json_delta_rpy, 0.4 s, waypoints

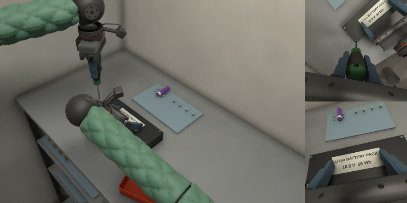R 826 -86 56, 61 -44 -65, -59 -81 0, 100. L 873 21 198, 0 0 -100, -100 -1 0, 32. Base. Camera 208 -237 698, 74 8 -67, 14 -99 4

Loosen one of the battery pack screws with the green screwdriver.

{"right": {"position": {"x": -0.1, "y": -0.3, "z": -4.4}, "rotation": {"roll": 0.3, "pitch": 0.3, "yaw": 0.1}}, "left": {"position": {"x": -1.8, "y": 0.9, "z": -1.2}, "rotation": {"roll": 0.1, "pitch": 0.1, "yaw": -52.6}, "grip": 0.00}}
